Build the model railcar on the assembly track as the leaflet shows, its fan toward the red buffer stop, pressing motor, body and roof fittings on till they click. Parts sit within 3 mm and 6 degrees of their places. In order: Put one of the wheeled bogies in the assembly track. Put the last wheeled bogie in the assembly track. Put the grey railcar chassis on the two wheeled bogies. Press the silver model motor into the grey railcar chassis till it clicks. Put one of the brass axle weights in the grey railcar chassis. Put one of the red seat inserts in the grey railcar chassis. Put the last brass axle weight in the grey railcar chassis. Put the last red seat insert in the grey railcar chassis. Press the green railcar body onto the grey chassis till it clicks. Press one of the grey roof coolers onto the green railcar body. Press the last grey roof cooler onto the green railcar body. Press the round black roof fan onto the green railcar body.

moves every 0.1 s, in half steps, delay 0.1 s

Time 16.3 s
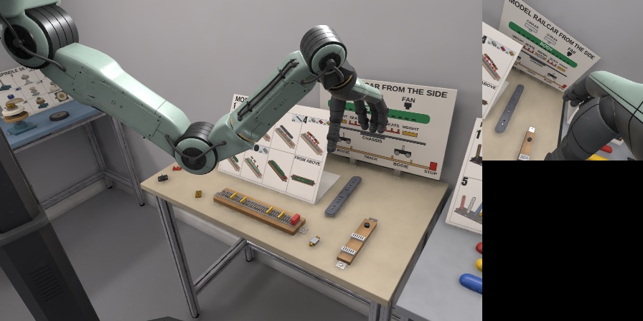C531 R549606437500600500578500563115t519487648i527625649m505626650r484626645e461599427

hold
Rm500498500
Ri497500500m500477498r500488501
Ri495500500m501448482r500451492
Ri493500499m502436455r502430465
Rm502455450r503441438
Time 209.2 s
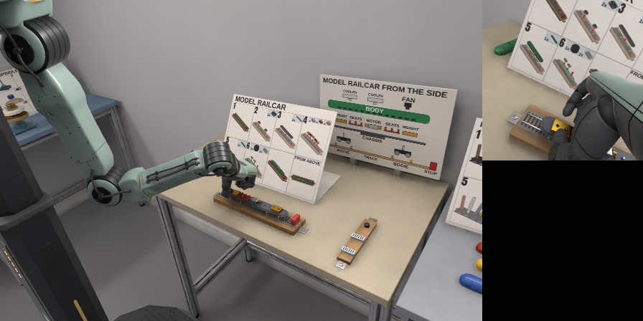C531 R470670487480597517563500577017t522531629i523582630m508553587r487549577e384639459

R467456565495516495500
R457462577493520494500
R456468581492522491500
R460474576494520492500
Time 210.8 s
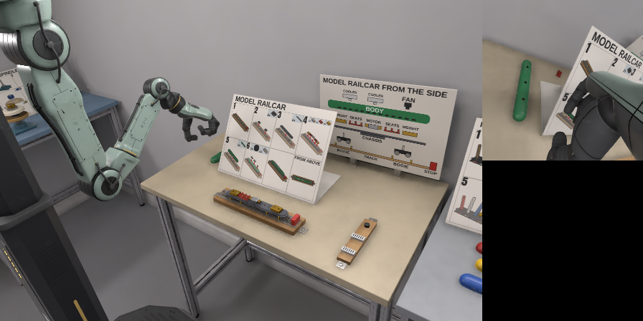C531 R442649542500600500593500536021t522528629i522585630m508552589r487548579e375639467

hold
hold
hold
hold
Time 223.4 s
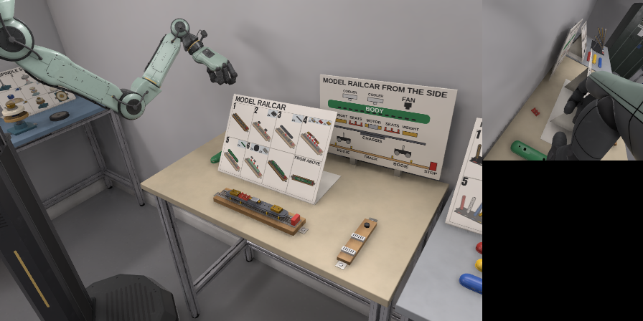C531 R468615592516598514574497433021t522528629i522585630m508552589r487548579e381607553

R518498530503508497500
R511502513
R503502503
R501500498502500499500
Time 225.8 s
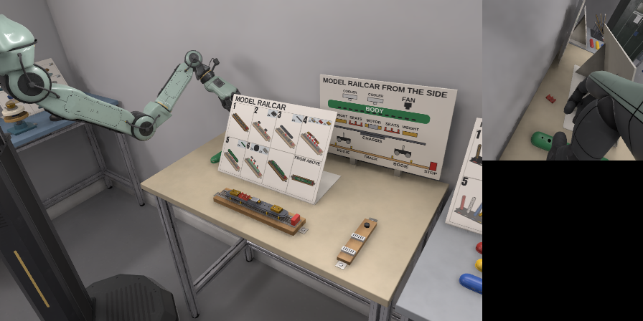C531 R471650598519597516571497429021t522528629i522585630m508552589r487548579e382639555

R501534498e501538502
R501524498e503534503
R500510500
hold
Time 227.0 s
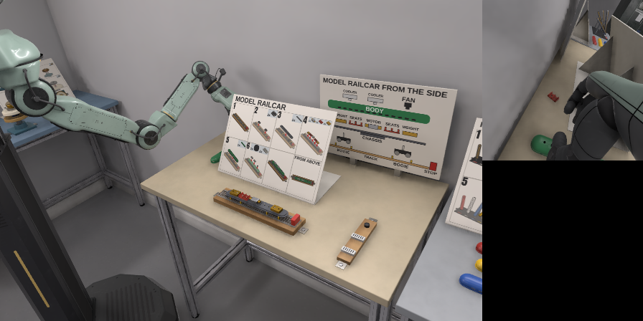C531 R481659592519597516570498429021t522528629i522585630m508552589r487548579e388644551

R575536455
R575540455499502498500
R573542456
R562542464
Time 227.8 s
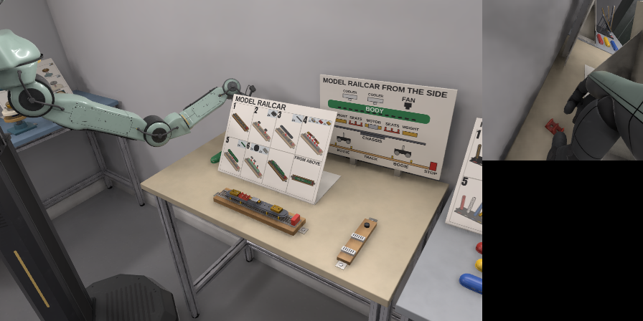C531 R508676576519597515570497429021t522528629i522585630m508552589r487548579e399638543

hold
hold
hold
R505516497500498500500
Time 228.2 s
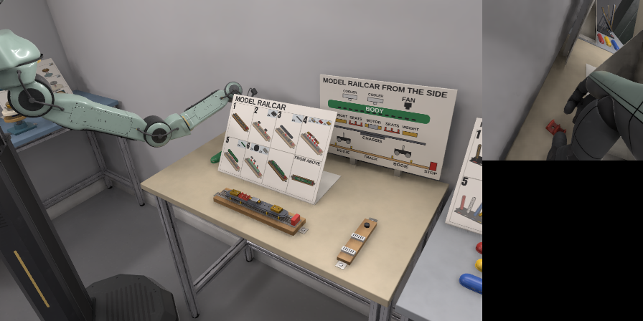C531 R508677576520597515570497429021t522528629i522585630m508552589r487548579e399638543

R510530494
R508534494502498501500
R503530497
R499524498500500500500
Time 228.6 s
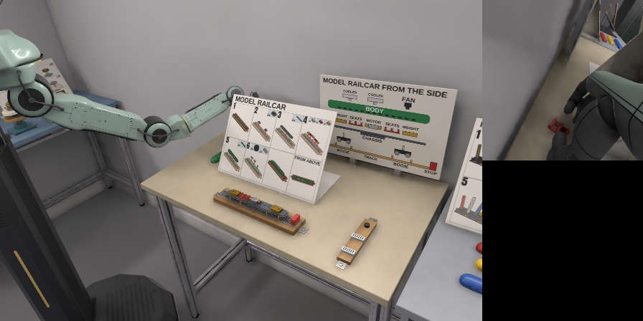C531 R510683575519597516571497430021t522528629i522585630m508552589r487548579e399639542

R500518500
hold
R500502500
hold
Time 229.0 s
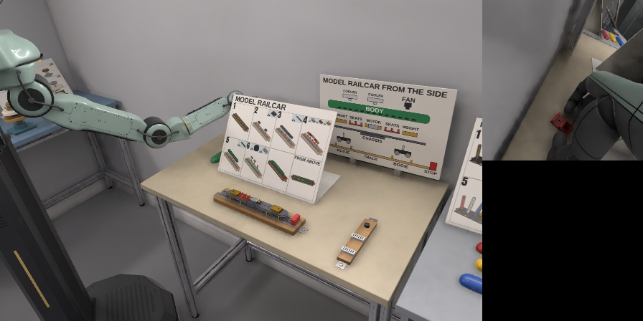C531 R510686575519597516571497430021t522528628i522585630m508552589r487548579e399639542

hold
Rt500503500i500497500
Rt500505500i500495500
hold
Ri500495500
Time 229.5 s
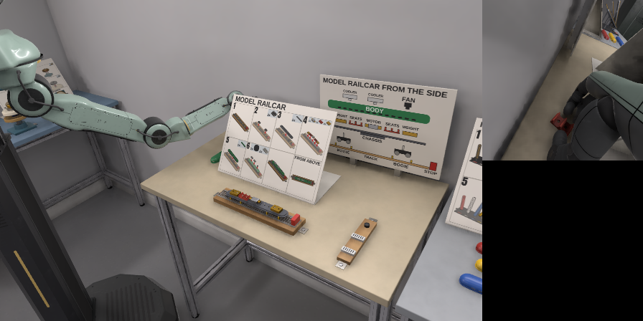C531 R510686575519597516571497430015t522532628i523580630m508552589r487548579e399639542

Ri500496500
Rt500501500i500496500
Rt500502500i500495500
Rt500503500
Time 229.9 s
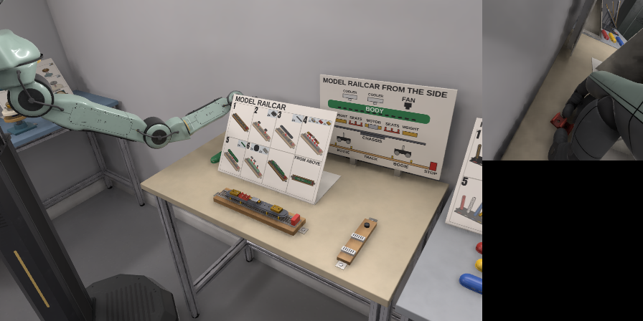C531 R510686575519597516571497430010t522534628i524575630m508552589r487548579e399639542

Rt500504500i500495500
Rt500504500i500495500
Rt500500499i500499499
Rt501502498i501497498m500500497r500501498
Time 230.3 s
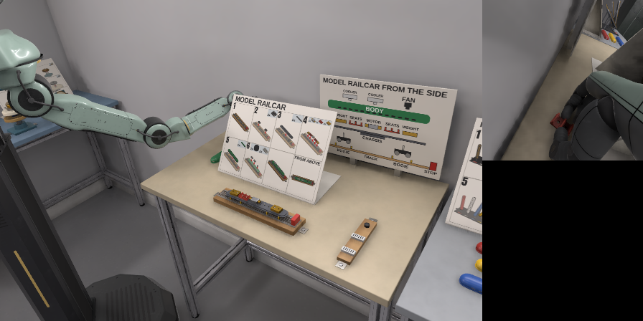C531 R510686575519597516571497430008t522536629i524573631m508552589r487548579e399639542

Rt501504498m500499496r500500496
R500498500i501496499
R500494500t500503499i500497499m500500496r500500496
R500490500t500501499i500498499m500500496r500500497
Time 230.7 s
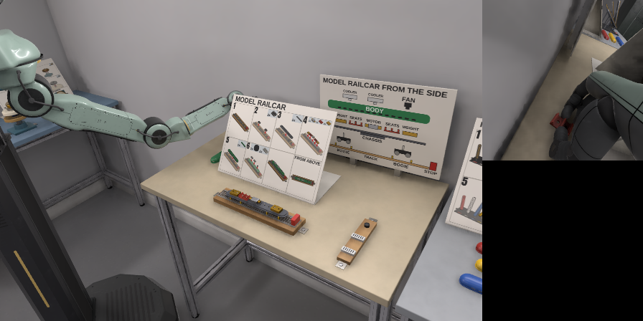C531 R510686575519597516571497430007t522536629i524573631m508551585r487548575e399639542

R500484500r500501497
R500482500m500501498
hold
R500496500
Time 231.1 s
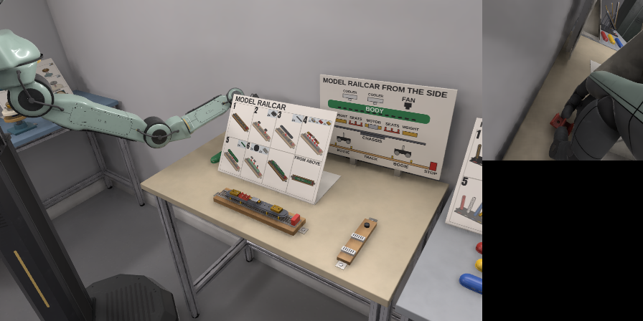C531 R510683575519597516571497430007t522536628i524573630m508553581r487549572e400639542

hold
R500500500
R498496501
R491478508500498500500
R481458517500496500500
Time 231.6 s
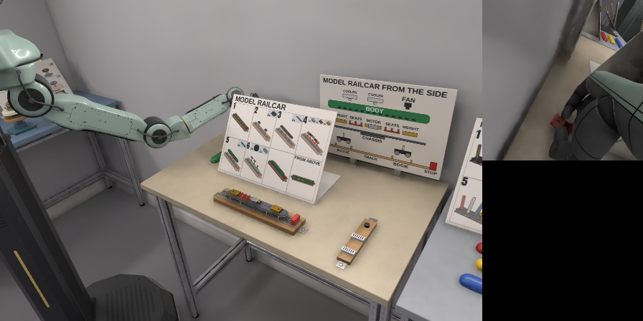C531 R509681576519597516571497430007t522536628i524573630m508553581r487549572e399639543

R465440529498494501500
R453428541497490503500
R449422548497488503500
R447420547497488503500t500502499i500497499r500501500
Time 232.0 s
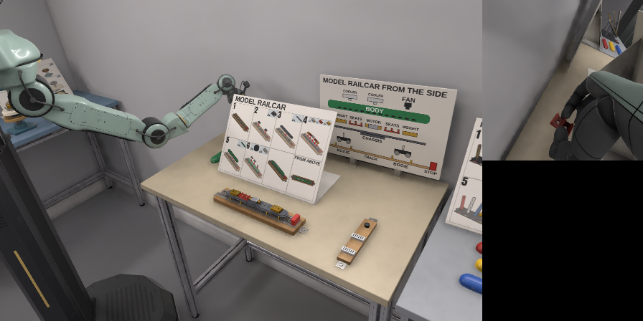C531 R499666584517597516576497435007t522536628i524573630m508553581r487549572e396640546

R452416545497486503500t500503499m500500499r500501499
R458410538497486503500i501496498m500501498r500501498
R473402521497488503500i501495498m500501497r500501497
R493398504497488503500t501504498m500501497
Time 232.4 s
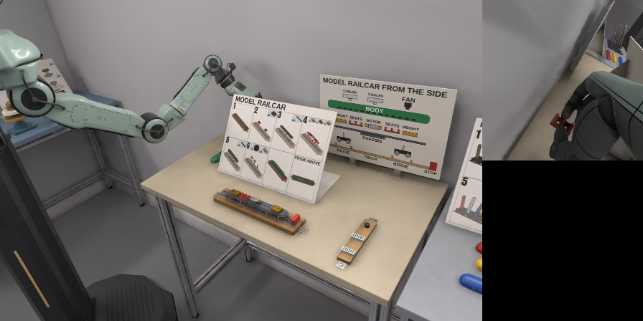C531 R490646591515598515582496443007t522536629i524572630m508553579r487551570e395636552

R518402480m500500497r500501498
R540410461m500500498
R551418452t500502499i500498499m500500501r499500500
R554420451502504501500m500500503r500499502
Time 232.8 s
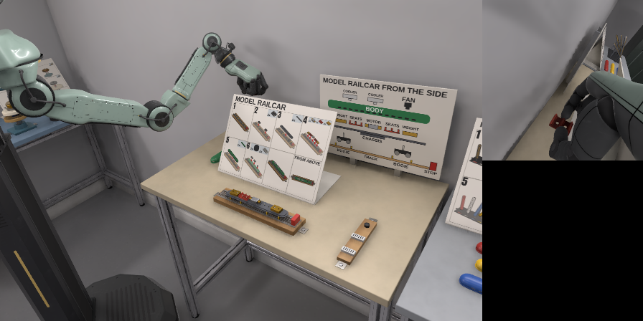C531 R497626585513598515584497445007t522537629i524572630m508554577r486551568e404624552

R550418456502510499500m500499504r500499503
R544414463503516497500r500499503
R533416472503518497500
R524422482503518497500
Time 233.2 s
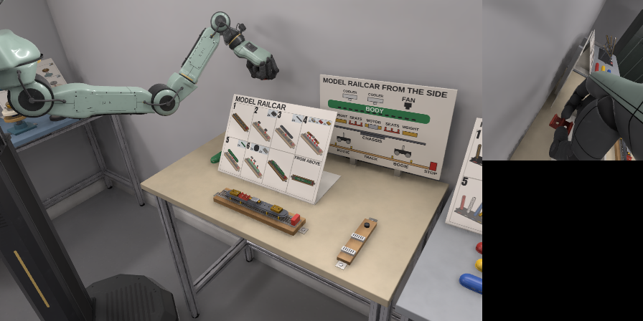C531 R507608576516598515577498437007t522537629i524572630m508553581r486550572e413607550

R515448490504516495500m500500501r500500501
R507474496503514497500
R502492501501508498500
hold
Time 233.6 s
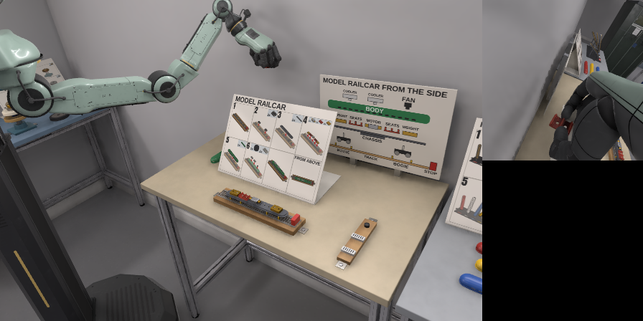C531 R509600575519597516571498429007t522537629i524572630m508553581r486550573e415599551

hold
hold
B499500499
B494500492
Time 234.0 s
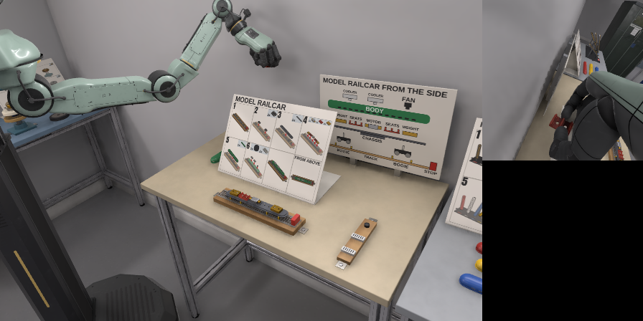C531 R509600575519597515571497429007t522537629i524572630m508553581r486550573e414599551

R500500500 B484500480
R499496496 B474501467
R494492490 B465501456
B458502450
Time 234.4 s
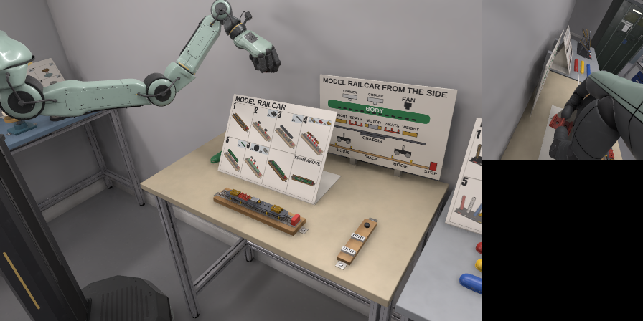C531 R506600552521597513564497423007t522537629i524572630m508553581r486550573e409599537

B455502446
B456502446
B459502450
R502502501 B465501457
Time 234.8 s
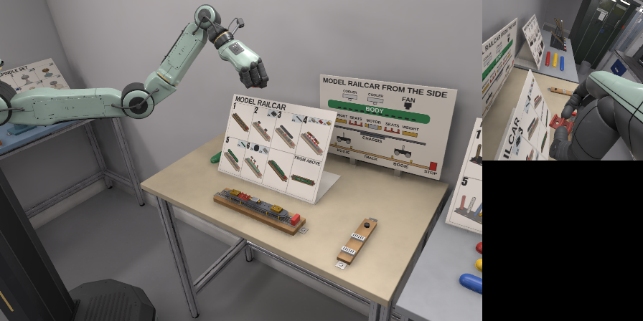C531 R494600514523597510550497414007t522537629i524572630m508553581r486550573e396599515

B474501469
R503502505 B485501481
hold
R507504506
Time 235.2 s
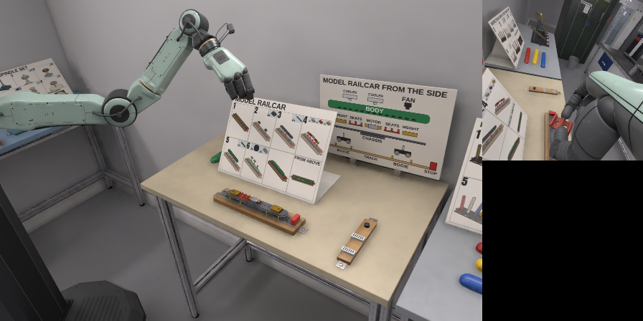C531 R487600499524597509545497411007t522537629i524572630m508553581r486550573e390599507

hold
hold
hold
B502500498
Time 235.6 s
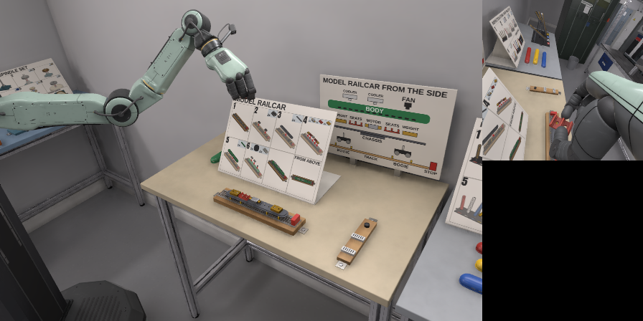C531 R488600500523597509545497411006t522537629i524572630m508553581r486550573e391599507

R502502501 B509500490
B521500476
R505504495 B532499462
B541498451
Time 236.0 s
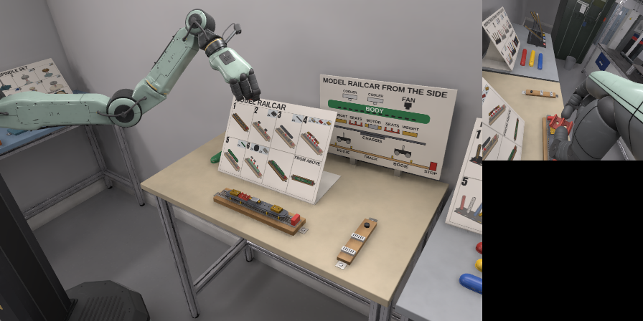C531 R496600488524597507539496408006t522537629i524572630m508553581r486550573e400599500

B547497445
R501502496 B549497443
B548497446
B545498451
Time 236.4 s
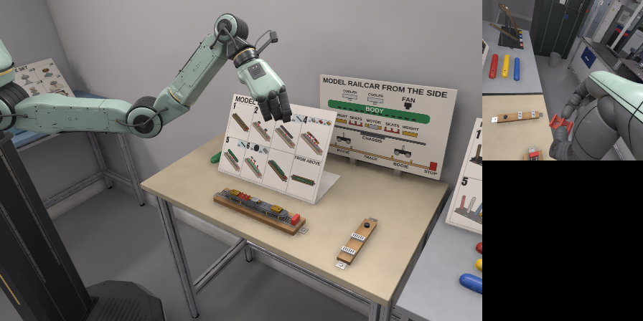C531 R515601447524597503523497403006t522537629i524572630m508553581r486550573e421599477

B538498458
B528499467
R495496503 B517499482
R495492509
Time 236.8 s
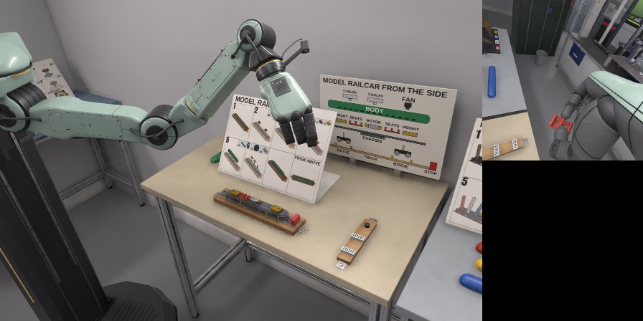C531 R523601422524597501513498401006t522537629i524572630m508553581r486550573e432599462

hold
hold
hold
hold
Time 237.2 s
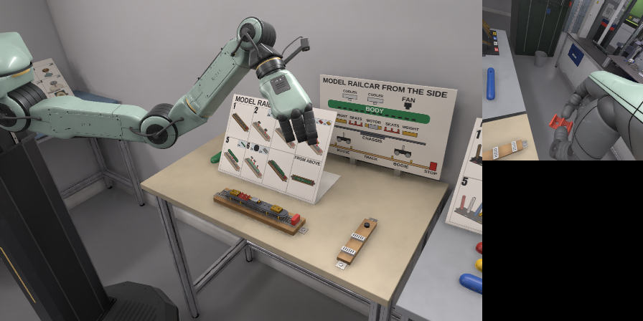C531 R522600424525597500513497401006t522537629i524572630m508553581r486550573e433599462

hold
hold
R495498505500492500500
R493500509500482500500
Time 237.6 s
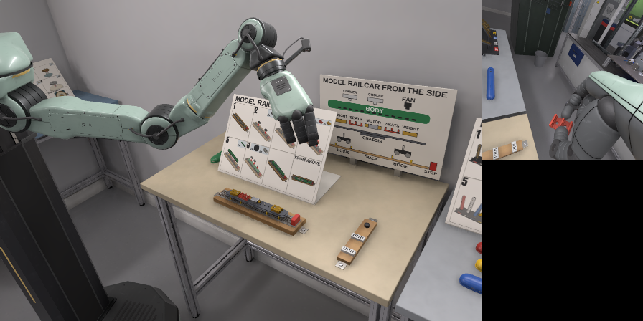C531 R522600424525597501516497401006t522537629i524572630m508553581r486550573e432600462

R492512512502474501500
R489524516502468501500
R487530517502464501500
R486532519504462501500t500502499
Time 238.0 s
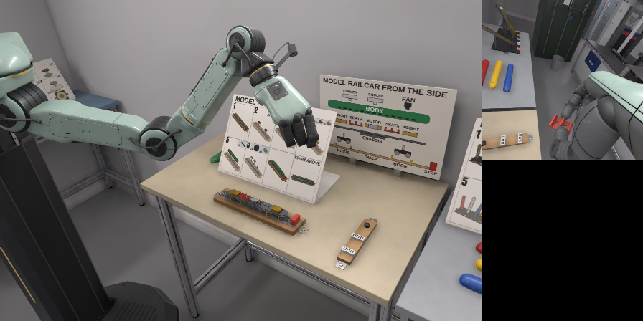C531 R520604428523597507538498408007t522537629i524572630m508553581r486550573e429610460

R486532519504462501500t500503499r500500499
R489534518504464501500i501497499m500500499r500500498
R489536518504464501500i501496499m500501497
R489536518504464501500t500504498r500501497
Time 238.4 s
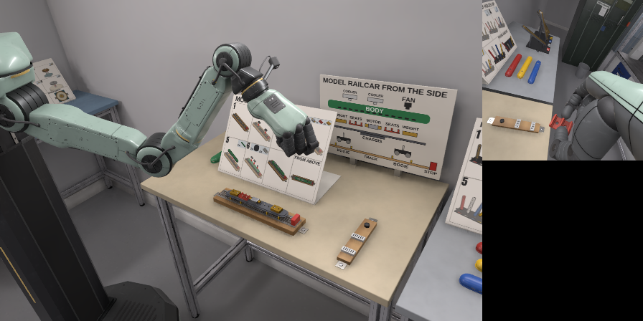C531 R517612432519597515563500422007t522537629i524572630m508553580r486550571e425619457

R488536520504464501500m500500497
R488536520504464501500m500500497r500501498
R489536518502462501500r500501498
R489536518502462501500
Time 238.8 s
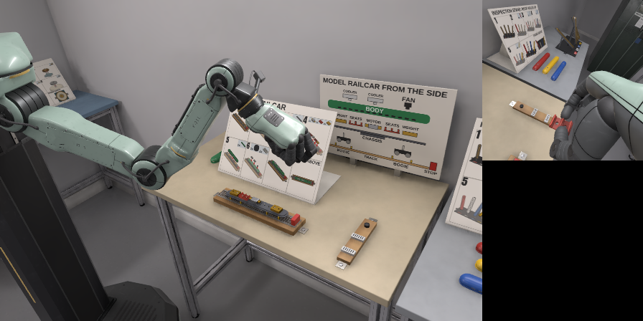C531 R514620437513597521582501443007t522537628i524572631m508553576r486551568e421626453

R488536520503464503500
R488536520503464503500
R488538520503464503500
R490536520502464501500
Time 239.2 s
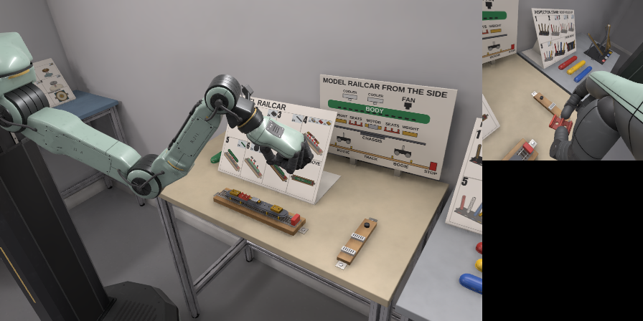C531 R511628442504597525595504468007t522537628i524572631m508554576r486552567e418631450

R490536520502464501500
R488536520501464502500
R488536520501464502500
R490536522501464502500
